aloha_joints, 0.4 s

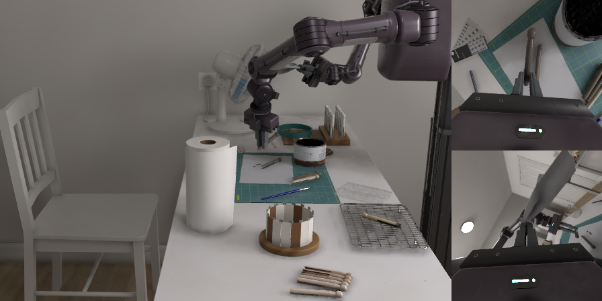R joints 10 92 -78 117 63 44 138, 376 -247 294, 59 77 24, 44 -6 -90, 3. L joints 86 16 -114 78 -50 11 29, 502 -10 80, -5 -30 -95, -82 56 -13, 11. Torso joints 755. Base. Camera 441 1961 687, 9 -95 -31, -100 -9 0
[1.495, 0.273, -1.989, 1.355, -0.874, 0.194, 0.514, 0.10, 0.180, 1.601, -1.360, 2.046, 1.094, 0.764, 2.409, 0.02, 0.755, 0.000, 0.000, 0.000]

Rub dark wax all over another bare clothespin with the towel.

[1.463, -0.022, -2.097, 1.070, -1.043, 0.146, 0.567, 0.00, 0.180, 1.603, -1.360, 2.052, 1.092, 0.761, 2.405, 0.00, 0.755, 0.000, 0.000, 0.000]
